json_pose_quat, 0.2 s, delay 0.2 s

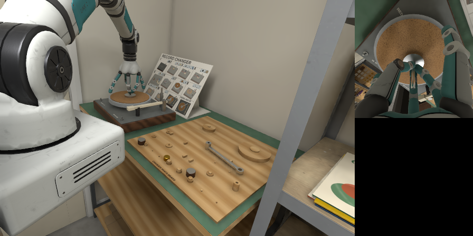R 668 333 119, 0 0 -100, -39 -92 -1, 0, tips 0 -7 145, 90 -29 145, 5 6 145, -6 7 146, -91 -30 145. Base. Camera -91 -349 436, 81 43 -41, 50 -86 8
{"arm": {"position": [0.668, 0.333, 0.119], "rotation": [0.003, -0.980, 0.201, -0.002], "gripper": 0.000, "thumb": [0.000, -0.007, 0.145], "index": [0.090, -0.029, 0.145], "middle": [0.005, 0.006, 0.145], "ring": [-0.006, 0.007, 0.146], "little": [-0.091, -0.030, 0.145]}, "base": [0.000, 0.000, 0.000]}

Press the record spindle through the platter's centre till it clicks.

{"arm": {"position": [0.668, 0.332, 0.117], "rotation": [0.001, -0.980, 0.201, 0.001], "thumb": [0.000, -0.008, 0.145], "index": [0.089, -0.029, 0.145], "middle": [0.005, 0.006, 0.146], "ring": [-0.007, 0.006, 0.146]}}
